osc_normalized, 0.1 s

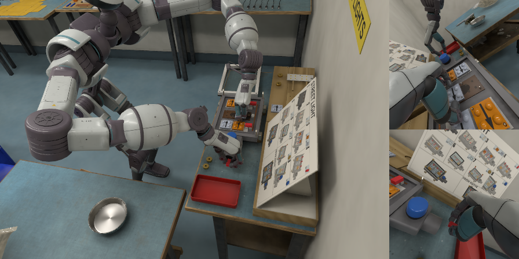R 751 -265 876, 0 -1 -100, 100 4 0, 8, tips 22 44 153, 33 72 155, 9 72 154. L 720 20 863, 1 0 -100, -15 99 0, 25, tips 24 -26 134, 25 -90 135, 9 -54 83. Base. Camera 995 -906 1769, -35 61 -71, 91 39 -12

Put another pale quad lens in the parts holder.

[0.000, 0.000, 0.000, 0.000, 0.000, 0.000, 1.00, 0.000, 0.000, 0.000, 0.000, 0.000, 0.000, 0.000, 0.000, 0.000, -0.002, -0.001, 0.038, 0.000, 0.000, 0.000, 0.83, 0.000, 0.000, 0.000, 0.000, 0.000, 0.000, 0.000, 0.000, 0.000, 0.000, 0.000, 0.000]
